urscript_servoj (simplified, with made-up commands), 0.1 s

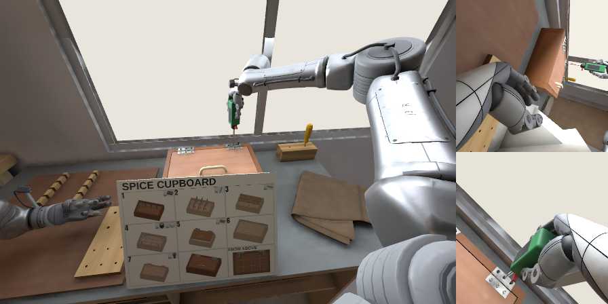R joints 101 71 -105 86 86 -45 48, 791 -393 270, 2 5 -100, 100 -7 2, 36, tips 15 27 133, 25 79 136, 7 80 135, -11 46 60. L joints 39 38 -18 72 124 -83 62, 647 158 136, -46 -83 32, -47 54 70, 24, tips 15 -30 134, 26 -70 135, 6 -70 136, -11 -44 71. Torso joints 677. Base. Head -26 35. Camera 136 -40 592, 73 -36 -58, -44 -90 0
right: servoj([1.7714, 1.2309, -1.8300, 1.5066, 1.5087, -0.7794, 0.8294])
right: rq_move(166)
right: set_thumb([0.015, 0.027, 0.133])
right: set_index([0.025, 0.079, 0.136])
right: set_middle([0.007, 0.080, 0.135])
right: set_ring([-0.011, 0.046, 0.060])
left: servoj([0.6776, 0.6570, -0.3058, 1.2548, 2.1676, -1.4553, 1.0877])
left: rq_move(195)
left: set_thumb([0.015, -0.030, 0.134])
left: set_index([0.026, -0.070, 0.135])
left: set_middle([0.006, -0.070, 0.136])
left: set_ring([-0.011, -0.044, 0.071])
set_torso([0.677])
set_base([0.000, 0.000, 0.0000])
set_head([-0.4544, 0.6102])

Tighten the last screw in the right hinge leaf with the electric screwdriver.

right: servoj([1.8038, 1.2355, -1.8476, 1.5044, 1.5237, -0.7928, 0.8335])
right: rq_move(203)
right: set_thumb([0.017, 0.056, 0.124])
right: set_index([0.023, 0.063, 0.132])
right: set_middle([0.006, 0.065, 0.131])
right: set_ring([-0.011, 0.045, 0.061])
left: servoj([0.6769, 0.6567, -0.3059, 1.2547, 2.1674, -1.4553, 1.0868])
left: rq_move(196)
set_base([0.000, 0.000, 0.0002])
